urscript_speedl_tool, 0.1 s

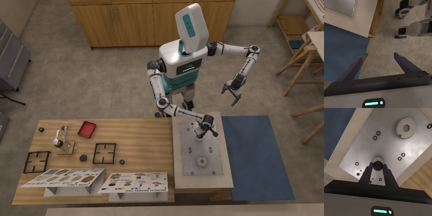R 264 1283 454, 0 100 0, -86 0 -51, 38. L 512 1281 763, 0 100 0, -48 0 88, 120. Base. Camera 2258, -1 88 47, 100 2 0

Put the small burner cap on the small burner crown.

speedl(in_tool([0.011, 0.003, 0.071, 0.00, 0.00, 0.00]), a=5) # right
rq_move(200) # right
speedl(in_tool([0.000, 0.000, 0.000, 0.00, 0.00, 0.00]), a=5) # left
rq_move(15) # left
set_base([0.000, 0.000, 0.00])
